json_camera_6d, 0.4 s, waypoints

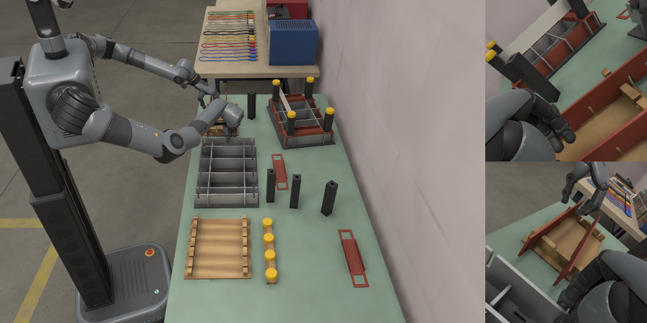R -64 -102 1630, -1 75 66, -9 -66 75, 0, tips 17 40 123, 24 55 125, 6 54 124, -13 53 120. L -165 -272 1814, 1 77 64, -100 1 0, 30, tips 17 -24 124, 26 -70 125, 6 -70 125, -15 -70 121. Base. Camera 1044, -1 -76 -64
{"right": {"position": [-0.064, -0.102, 1.630], "rotation": [-0.996, 0.050, -0.076, -0.090, -0.655, 0.750], "gripper": 0.000, "thumb": [0.017, 0.040, 0.123], "index": [0.024, 0.055, 0.125], "middle": [0.006, 0.054, 0.124], "ring": [-0.013, 0.053, 0.120]}, "left": {"position": [-0.165, -0.272, 1.814], "rotation": [0.003, 0.644, -0.765, -1.000, 0.009, 0.004], "gripper": 0.030, "thumb": [0.017, -0.024, 0.124], "index": [0.026, -0.070, 0.125], "middle": [0.006, -0.070, 0.125], "ring": [-0.015, -0.070, 0.121]}, "base": [0.000, 0.000, 0.000]}

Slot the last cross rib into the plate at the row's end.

{"right": {"position": [-0.064, -0.092, 1.638], "rotation": [-0.996, 0.050, -0.076, -0.090, -0.656, 0.750], "gripper": 0.000, "thumb": [0.020, 0.064, 0.113], "index": [0.023, 0.039, 0.118], "middle": [0.006, 0.047, 0.121], "ring": [-0.013, 0.051, 0.119]}, "left": {"position": [-0.165, -0.272, 1.813], "rotation": [0.003, 0.644, -0.765, -1.000, 0.009, 0.004], "gripper": 0.030, "thumb": [0.017, -0.023, 0.124], "index": [0.026, -0.071, 0.125], "middle": [0.006, -0.070, 0.125], "ring": [-0.015, -0.070, 0.120]}, "base": [0.000, 0.000, 0.000]}
